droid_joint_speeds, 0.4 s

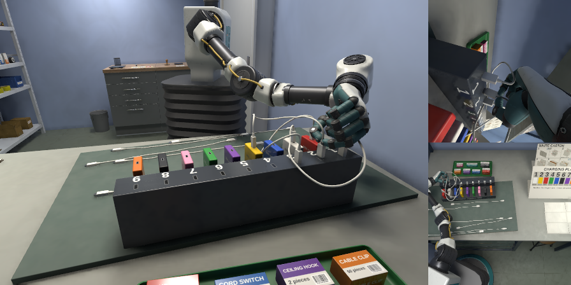R joints 47 35 46 -42 -85 11, 410 -707 157, -74 -47 -48, 54 -84 1, 0, tips 18 35 105, 19 52 106, 6 44 72, -10 40 64, -21 39 58. Torso joints 335. Base. Camera 340 -1180 347, -25 89 -39, 96 26 -2

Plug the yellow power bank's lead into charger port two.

[0.00, -0.01, -0.08, -0.01, 0.05, 0.06, 1.00, 0.000, 0.002, -0.001, 0.000, -0.005, 0.000, 0.000, 0.000, -0.010, 0.000, 0.000, -0.009, -0.001, 0.001, -0.006, 0.000, 0.000, 0.000, 0.000]
